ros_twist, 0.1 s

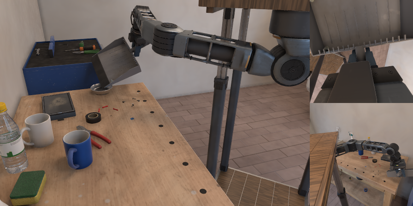R 73 -723 1049, -24 -34 -91, -55 -73 42, 26. Camera 1210 -7 1401, -79 -42 -44, -47 88 0

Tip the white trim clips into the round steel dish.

twist: {linear: {x: 0.008, y: -0.003, z: 0.004}, angular: {x: 0.05, y: 0.05, z: -0.01}}
gripper: {position: 0.000}
